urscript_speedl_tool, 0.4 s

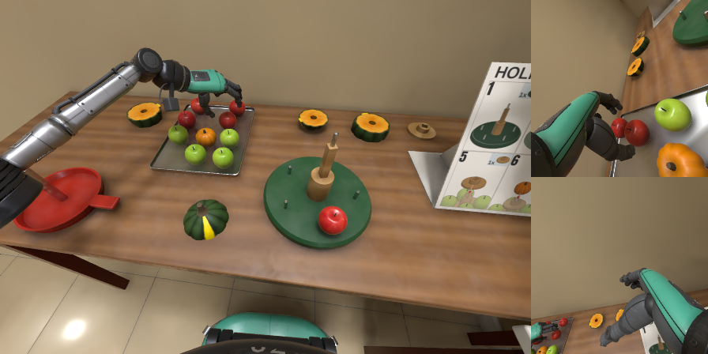R 381 -17 358, -69 62 38, 46 -2 89, 96, tips 15 -12 123, 21 106 124, 4 106 125, -13 107 122, -28 104 102. L -124 352 543, 16 93 34, -91 27 -31, 69, tips 15 -5 124, 24 -89 125, 7 -89 125, -10 -41 66, -21 -39 60. Base. Head 4 44. Camera 432, -1 78 62, 100 1 0

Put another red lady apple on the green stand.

speedl(in_tool([0.000, 0.000, 0.000, 0.00, 0.00, 0.00]), a=5) # right
rq_move(0) # right
set_thumb([0.000, 0.000, 0.000]) # right
set_index([0.000, 0.000, 0.000]) # right
set_middle([0.000, 0.000, 0.000]) # right
set_ring([0.000, 0.000, 0.000]) # right
set_little([0.000, 0.000, 0.000]) # right
speedl(in_tool([0.018, 0.030, 0.073, 0.00, 0.00, 0.00]), a=5) # left
rq_move(90) # left
set_thumb([0.000, -0.011, 0.000]) # left
set_index([-0.002, 0.009, 0.000]) # left
set_middle([0.000, 0.010, 0.000]) # left
set_ring([0.000, 0.000, 0.000]) # left
set_little([0.000, 0.000, 0.000]) # left
set_base([0.000, 0.000, 0.000])
set_head([0.00, 0.00])
